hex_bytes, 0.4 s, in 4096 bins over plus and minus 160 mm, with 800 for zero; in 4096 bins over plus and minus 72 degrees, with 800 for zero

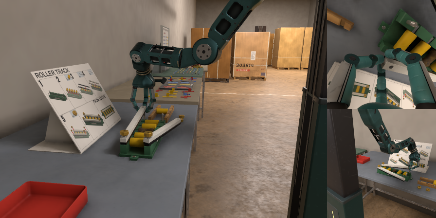R -82 267 1112, -1 100 -9, -14 -9 -99, 8, tips 0 -3 143, 15 8 151, -16 9 151. Base. Camera 349, 0 23 97, 100 0 0

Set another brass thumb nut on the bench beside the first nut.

7D37FE7FE7FF7F67F1FFF800800800800800800800800800800800800
